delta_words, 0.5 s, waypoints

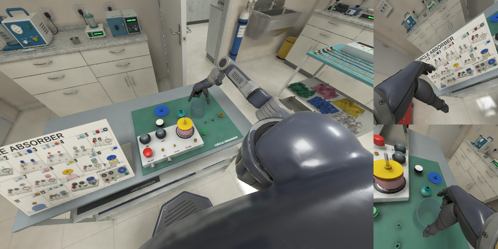R 70 515 544, -3 98 -17, -98 1 20, 71, tips 15 -12 123, 15 104 124, 6 43 74, -10 40 66, -22 39 60. L -464 320 -12, 0 100 0, 50 0 -86, 96, tips 15 12 123, 21 -106 124, 4 -106 125, -13 -107 122, -28 -104 102. Base. Head -30 54. Camera 629, 0 81 59, 100 0 0

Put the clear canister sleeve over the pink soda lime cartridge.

R right 1 down 15 near 1 tipleft 1 close 1i500502500m500500500r500500500l501500500 L right 0 B500500500
